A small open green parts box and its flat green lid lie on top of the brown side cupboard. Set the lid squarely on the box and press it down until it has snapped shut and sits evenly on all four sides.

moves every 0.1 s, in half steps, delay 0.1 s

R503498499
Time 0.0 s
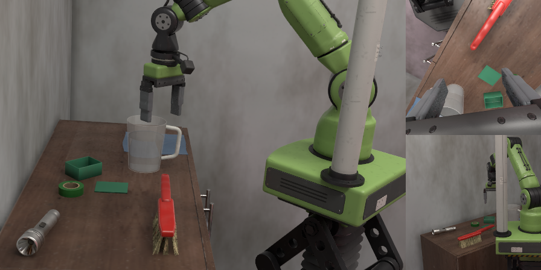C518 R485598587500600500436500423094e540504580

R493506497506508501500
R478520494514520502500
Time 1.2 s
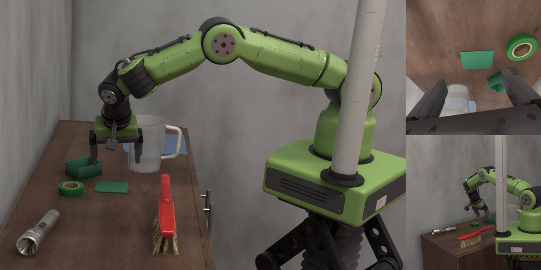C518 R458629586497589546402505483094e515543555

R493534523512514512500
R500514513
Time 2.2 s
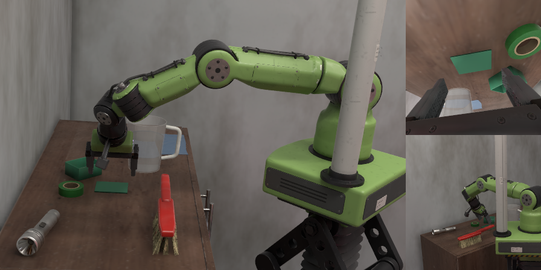C518 R456636589495585553400500491094e513555553

hold
R501524522
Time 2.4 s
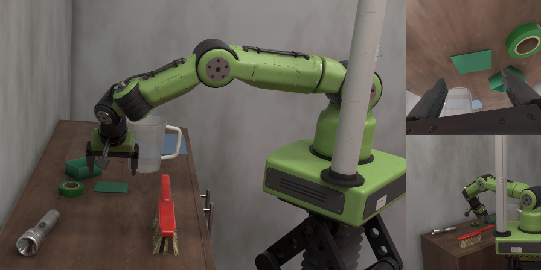C518 R457636589495585553400500491094e513555553

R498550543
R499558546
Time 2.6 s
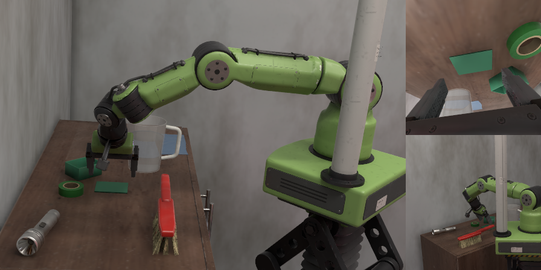C518 R456639592496585553400500491094e513556554

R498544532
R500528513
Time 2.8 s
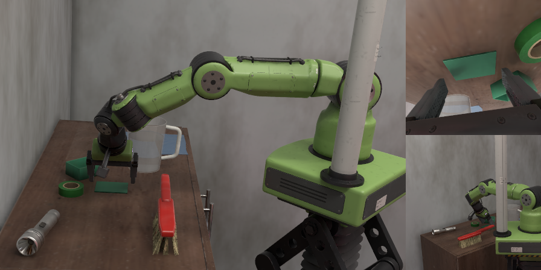C518 R456644596496585553400500491094e512562557

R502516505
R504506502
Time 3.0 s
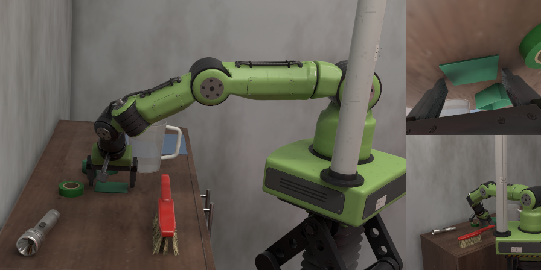C518 R455648598496585553400500491094e512566559

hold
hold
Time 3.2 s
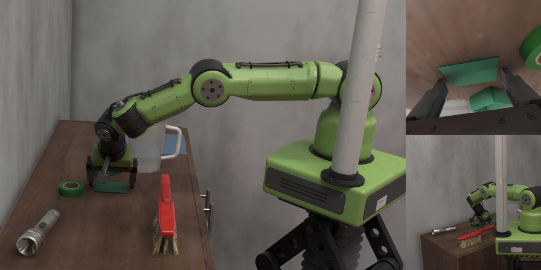C518 R455648598495585553400500491094e512567559

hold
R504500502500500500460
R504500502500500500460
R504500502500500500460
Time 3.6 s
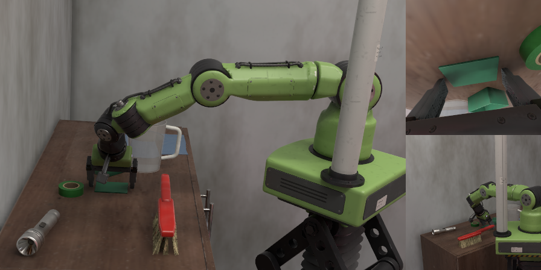C518 R455648598495585553400500491094e512567559

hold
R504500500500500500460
